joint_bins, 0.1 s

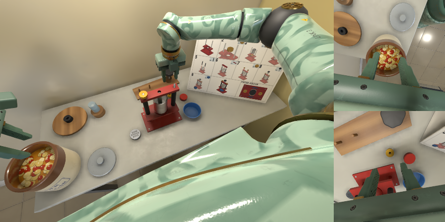R joints 88 43 -95 94 -126 96 30, 503 -228 143, -1 0 -100, -12 -99 0, 46. L joints 69 61 -55 131 138 -136 24, 362 261 253, 0 0 -100, -100 6 0, 41. Torso joints 345. Base. Head -26 60. Camera 123 -29 584, 45 -22 -87, -43 -90 0

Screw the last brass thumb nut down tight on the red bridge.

125 128 126 126 129 123 116 107 128 128 128 128 128 128 128 95 128 128 128 128 128 128
